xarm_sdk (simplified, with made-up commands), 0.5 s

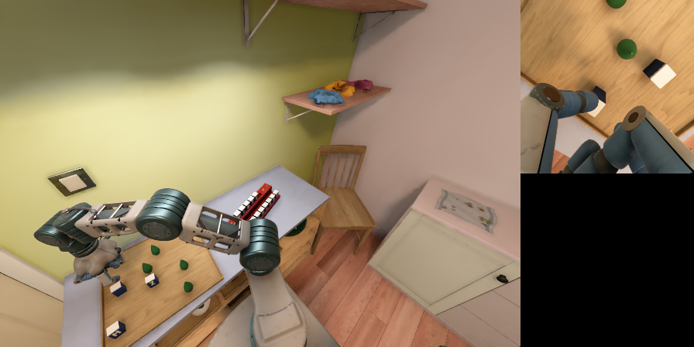R 536 332 931, 0 0 -100, -99 11 0, 31, tips 0 -26 158, -23 0 98, 0 24 157, -21 0 125. Base. Camera 6 108 1580, 61 -50 -62, -64 -77 0
arm.set_servo_cartesian([536.1, 331.7, 931.0, -179.8, -0.2, -96.2])
arm.set_gripper_position(165)
arm.move_thumb(0.0, -26.4, 157.9)
arm.move_index(-23.3, 0.0, 98.2)
arm.move_middle(0.0, 23.8, 157.4)
arm.move_ring(-21.1, 0.0, 124.5)
base.move(0.0, 0.0, 0.0)

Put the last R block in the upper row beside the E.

arm.set_servo_cartesian([535.5, 365.4, 896.3, -179.7, 0.0, -87.8])
arm.set_gripper_position(164)
arm.move_thumb(0.0, -26.3, 157.9)
arm.move_index(-23.1, 0.0, 97.9)
arm.move_middle(0.0, 23.8, 158.1)
arm.move_ring(-20.9, 0.0, 124.3)
